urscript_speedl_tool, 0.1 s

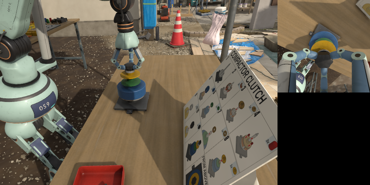R -56 311 703, 1 100 0, -13 0 -99, 36, tips 0 -26 132, 22 13 132, -22 14 132. Base. Camera 480, -3 52 85, 100 6 0

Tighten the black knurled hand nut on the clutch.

speedl(in_tool([0.000, 0.000, 0.000, -0.04, -0.02, 1.89]), a=5)
rq_move(218)
set_thumb([0.000, 0.000, 0.000])
set_index([0.000, 0.000, 0.000])
set_middle([-0.017, 0.000, 0.009])
set_base([0.000, 0.000, 0.00])
